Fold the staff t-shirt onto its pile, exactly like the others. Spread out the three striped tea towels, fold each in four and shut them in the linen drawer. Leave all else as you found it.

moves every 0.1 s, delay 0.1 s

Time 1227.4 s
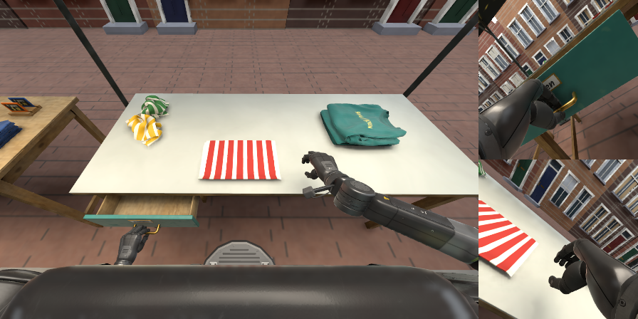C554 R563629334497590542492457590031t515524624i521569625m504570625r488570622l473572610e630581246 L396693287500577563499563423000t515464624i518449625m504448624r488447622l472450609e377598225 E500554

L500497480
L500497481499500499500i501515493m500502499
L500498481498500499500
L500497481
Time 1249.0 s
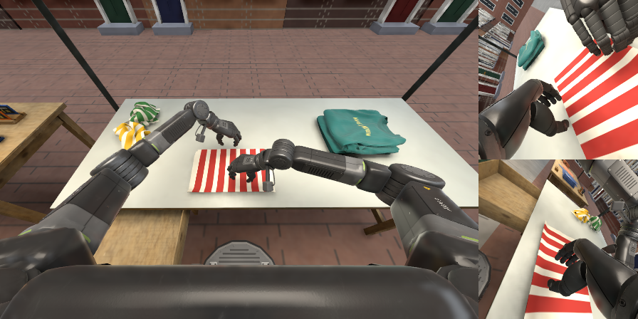C554 R499641328494600505403493523044t515517624i521576625m504577625r488577622l473579610e600589293 L486641374500599516400500499044t515483625i521424625m504423625r487423622l473421609e421590304 E500554

R478515497501485495500 L508514504
R485517498501485496500 L505516503
R492522498500490497500 L502522501
R497526498500495499500 L501526500
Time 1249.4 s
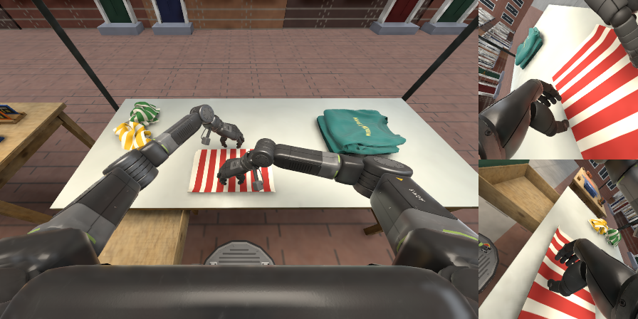C554 R491648327499600505400499502044t515517624i521576625m504577625r488577622l473579610e588590300 L489648376500599516400500499044t515483625i521424625m504423625r487423622l473421609e427592305 E500554

R499525498 L501525498
R500520499 L501519498
R500511499 L500511499
hold
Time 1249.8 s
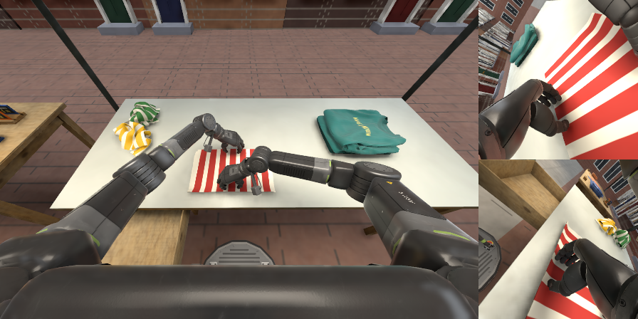C554 R490658327500600505400500499044t515517624i521576625m504577625r488577622l473579610e585595299 L490658376500599516400500499044t515483625i521424625m504423625r487423622l473421609e432595304 E500554

hold
hold
Rt500504500i500497500m500497500r500497500l500499500 Lt500496500i500502500m500502500r500503500l500504500
Rt500506500i500495500m500495500r500495500l500497500 Lt500494500i500505500m500505500r500505500l500506500
Ri500495500r500495500 Lr500505500l500506500
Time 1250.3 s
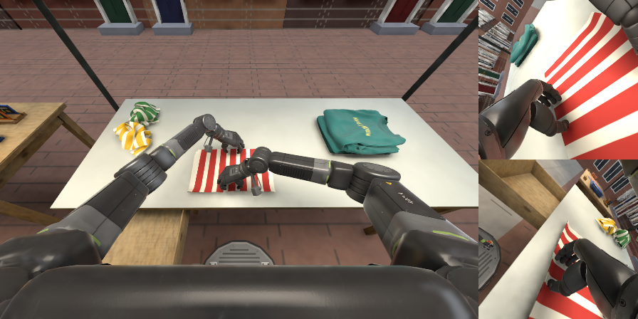C554 R490658327500600505400500499042t515519624i521575625m504575625r488575622l473578610e585595299 L490658377500599516400501499042t515481625i521425625m504425625r487425622l473423609e432595305 E500554

Rt500505500i500495500m500495500r500495500l500497500 Lt500495500i500505500m500505500r500505500l500506500
Rt500504500i500495500m500495500r500495500l500497500 Lt500495500i500505500m500505500r500505500l500505500
Rt500504500i500494500m500495500r500495500l500497500 Lt500495500i500505500m500505500r500505500l500505500
Rt500505500i500494500m500495500r500494500l500496500 Lt500494499i500505500m500505500r500505500l500505500
